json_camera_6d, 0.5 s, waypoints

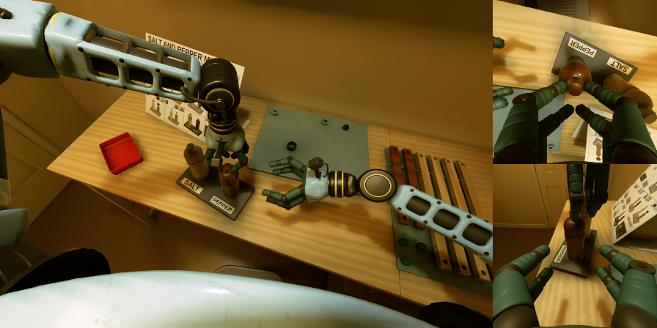R 68 45 503, -90 0 44, 26 -81 52, 66, tips 19 -41 131, 19 41 131, -19 41 131, -19 -41 131. L -45 -8 509, 0 54 84, -99 -13 8, 21, tips 18 19 131, 19 -18 131, -19 -9 128, -19 9 128. Base. Camera 607, 0 -54 -84
{"right": {"position": [0.068, 0.045, 0.503], "rotation": [-0.363, -0.581, -0.729, 0.257, -0.814, 0.521], "gripper": 0.066, "thumb": [0.019, -0.041, 0.131], "index": [0.019, 0.041, 0.131], "middle": [-0.019, 0.041, 0.131], "ring": [-0.019, -0.041, 0.131]}, "left": {"position": [-0.045, -0.008, 0.509], "rotation": [-0.151, 0.833, -0.532, -0.989, -0.128, 0.080], "gripper": 0.021, "thumb": [0.018, 0.019, 0.131], "index": [0.019, -0.018, 0.131], "middle": [-0.019, -0.009, 0.128], "ring": [-0.019, 0.009, 0.128]}, "base": [0.000, 0.000, 0.000]}

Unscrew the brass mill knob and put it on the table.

{"right": {"position": [0.068, 0.045, 0.503], "rotation": [-0.362, -0.580, -0.729, 0.257, -0.814, 0.520], "gripper": 0.066, "thumb": [0.019, -0.041, 0.131], "index": [0.019, 0.041, 0.131], "middle": [-0.019, 0.041, 0.131], "ring": [-0.019, -0.041, 0.131]}, "left": {"position": [-0.045, -0.008, 0.509], "rotation": [-0.143, 0.834, -0.532, -0.990, -0.122, 0.075], "gripper": 0.031, "thumb": [0.018, 0.023, 0.131], "index": [0.019, -0.025, 0.131], "middle": [-0.019, -0.022, 0.131], "ring": [-0.019, 0.022, 0.130]}, "base": [0.000, 0.000, 0.000]}
